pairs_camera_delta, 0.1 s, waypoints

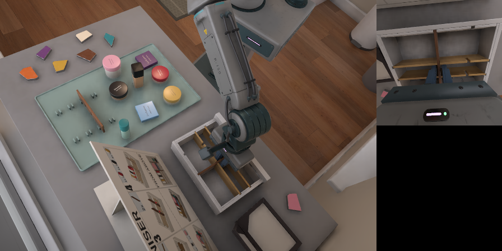R 93 96 740, -14 47 87, -56 -77 32, 13. Camera 721, 14 -45 -88

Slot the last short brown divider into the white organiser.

position x=+3 y=-9 z=-18 rotation rx=+0.0 ry=-0.2 rz=-0.1
